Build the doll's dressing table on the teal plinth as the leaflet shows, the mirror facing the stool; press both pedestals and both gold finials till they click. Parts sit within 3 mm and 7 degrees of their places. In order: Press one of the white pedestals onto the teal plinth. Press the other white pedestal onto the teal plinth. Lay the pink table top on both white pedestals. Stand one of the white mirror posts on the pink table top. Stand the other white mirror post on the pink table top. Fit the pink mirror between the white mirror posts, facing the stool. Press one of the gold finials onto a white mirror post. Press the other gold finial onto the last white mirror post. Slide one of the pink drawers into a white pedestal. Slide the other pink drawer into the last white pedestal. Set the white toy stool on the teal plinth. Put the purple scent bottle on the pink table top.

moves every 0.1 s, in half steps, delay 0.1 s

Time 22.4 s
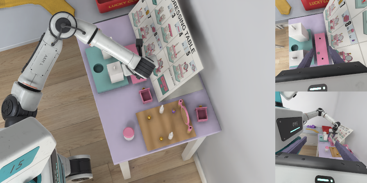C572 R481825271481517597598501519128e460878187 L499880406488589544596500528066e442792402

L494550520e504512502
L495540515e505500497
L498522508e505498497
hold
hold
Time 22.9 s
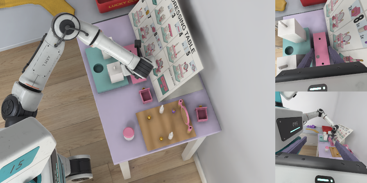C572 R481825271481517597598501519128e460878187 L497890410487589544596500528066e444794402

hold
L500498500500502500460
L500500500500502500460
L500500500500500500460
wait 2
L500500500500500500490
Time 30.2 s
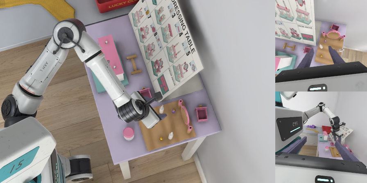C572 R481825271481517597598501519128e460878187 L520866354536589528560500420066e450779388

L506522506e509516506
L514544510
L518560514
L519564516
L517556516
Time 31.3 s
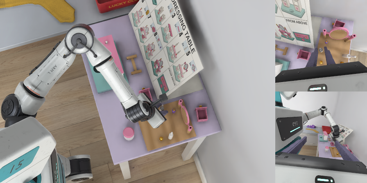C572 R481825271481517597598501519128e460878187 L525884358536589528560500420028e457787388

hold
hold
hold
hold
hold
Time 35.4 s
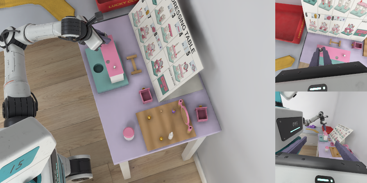C572 R481825271481517597598501519128e460878187 L472857421536589528560500420015e387841413

hold
hold
L500500500500500500513
hold
hold
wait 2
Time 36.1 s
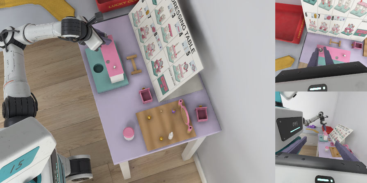C572 R481825271481517597598501519128e460878187 L472857421536589528560500420028e387841412

hold
L488482491
L480462479e500486504
L489460460500506500500e505468508
L507470439498514501500e512460511
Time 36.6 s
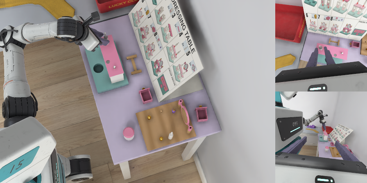C572 R481825271481517597598501519128e460878187 L469852418537589528560500420028e387839413

L529488421498520501500
L547504409499524503500
L555510407499526503500
L557512406498526501500
L557514406498526501500
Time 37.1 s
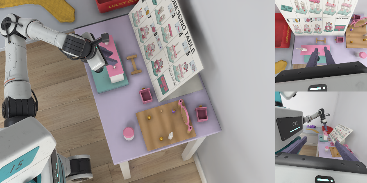C572 R481825271481517597598501519128e460878187 L480851395540590520542501409028e393824417

L558514407498526501500
L561514408497526499500
L563516409497528499500
L564518410497528499500e577430476
L566518414497528499500e583446470
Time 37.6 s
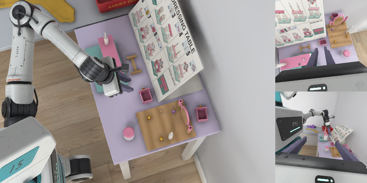C572 R481825271481517597598501519128e460878187 L496855370541591510519502402028e410798415

L569520414497528499500
L570522416497526499500
L571524418497526499500
L572524420497526499500
L570522423497526499500e579498453
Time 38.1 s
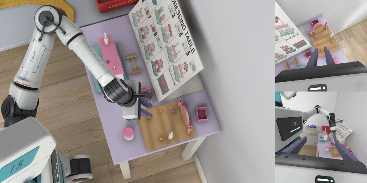C572 R481825271481517597598501519128e460878187 L514862347541591498495501400028e434785404

L565520431499524498500e573508455
L551516445499520498500
L535510462499514498500
L520504483
L508500495499502498500
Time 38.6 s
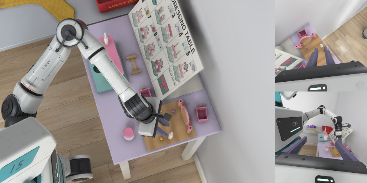C572 R481825271481517597598501519128e460878187 L527866332539592491478500403028e451785392

hold
hold
L507522500
L515546498
L521562496
L523564495e530532488
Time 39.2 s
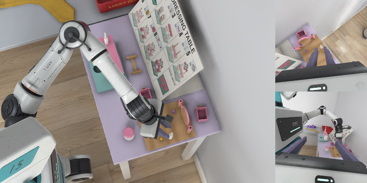C572 R481825271481517597598501519128e460878187 L529871332539591491477500403028e454787391

L518556496
L512540497
L506520499
hold
hold
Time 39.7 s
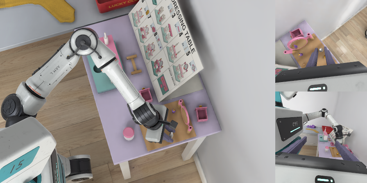C572 R481825271481517597598501519128e460878187 L533884331540591491477500403028e460793388

L500500500500500500473
hold
hold
hold
hold
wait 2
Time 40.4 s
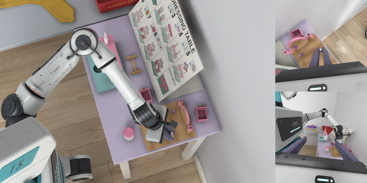C572 R481825271481517597598501519128e460878187 L533884331540591491477500403015e460793388

hold
L500490500
L500478500
L500468500
L496462505
L477462528500494500500
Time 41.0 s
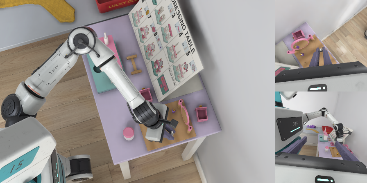C572 R481825271481517597598501519128e460878187 L533879331540591491477500403015e459791388

L455464556500486500500e444488547
L441462572500482500500e428494559
L435460578501482502500
L434462579501482502500
L434464579499480503500
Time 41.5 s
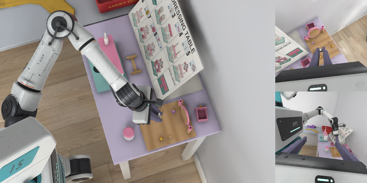C572 R481825271481517597598501519128e460878187 L520868348541591496491500400015e443788400

L432466580499480503500
L431468583501480502500e407536544
L431472583501480502500e409552540
L431474583502480503500e412560533
L430476584502480503500
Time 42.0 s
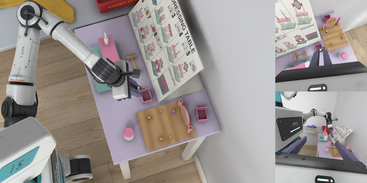C572 R481825271481517597598501519128e460878187 L501859370542591503509499400015e416796413

L430478584501480502500
L431482583501480502500
L437484577502482503500
L450488559502486503500
L465492543502490503500
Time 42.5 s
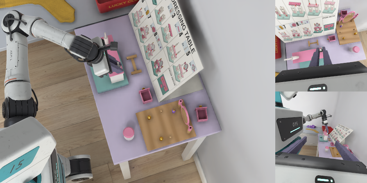C572 R481825271481517597598501519128e460878187 L483853391540591509526499403015e396820417

L482496523501494502500
hold
hold
hold
L500506500
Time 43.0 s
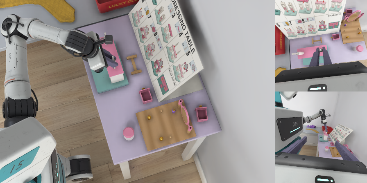C572 R481825271481517597598501519128e460878187 L480853395539591511529499404015e394826417

L500510500
L500512500
L500514500
L500514500
L500514500
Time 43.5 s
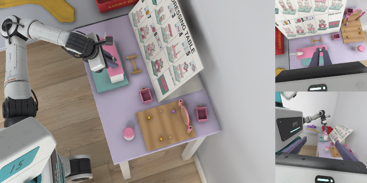C572 R481825271481517597598501519128e460878187 L480855395539591511529499404015e393827416

L500512500
L500508500
L498504501
hold
hold
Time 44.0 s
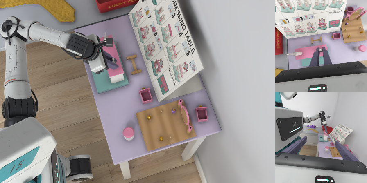C572 R481825271481517597598501519128e460878187 L480858395539591511529499404015e392829416

L500502500501500502512
hold
hold
hold
hold
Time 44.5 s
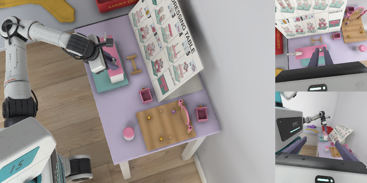C572 R481825271481517597598501519128e460878187 L480858395539591511529500404027e392828416

hold
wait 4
Le504514500
Le509524499
Le513526499
Le515528498
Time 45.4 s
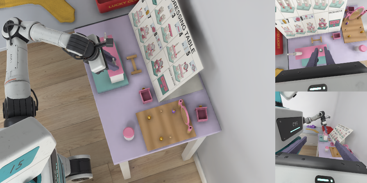C572 R481825271481517597598501519128e460878187 L480858395539591511529500404027e394831416

Le517530497
Le520534495
L500500500e522540493
Le530542491
Le535546488
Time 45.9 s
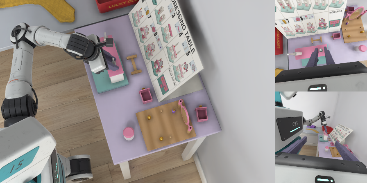C572 R481825271481517597598501519128e460878187 L480858395539591511529500404027e399840415

Le529536489
hold
hold
hold
L523498507e490460514
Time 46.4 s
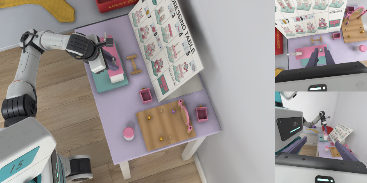C572 R481825271481517597598501519128e460878187 L480858395539591511529500404027e404847413

L550494512e501436521
L562492509502506499500e519438516
L565494502502512499500e530458510
L562496490500522500500e542482502
L557500471501532502500e558502495
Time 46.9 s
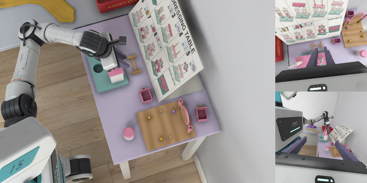C572 R481825271481517597598501519128e460878187 L492857397538592511525501403027e408834416

L552502458501536502500e556510491
L549502458501538502500e556504488
L547504459501538502500e554500488
L547504459501538502500e551500487
L547504459501538502500e553502483
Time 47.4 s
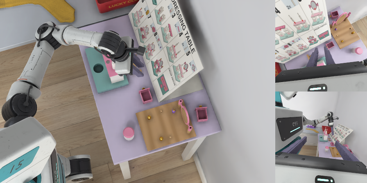C572 R481825271481517597598501519128e460878187 L506858387537593499492502400027e423835414

L547504459501538502500e556502480
L546504460502538503500e552490482
L546504460504538502500
L546502460503536501500
L545504458501536502500
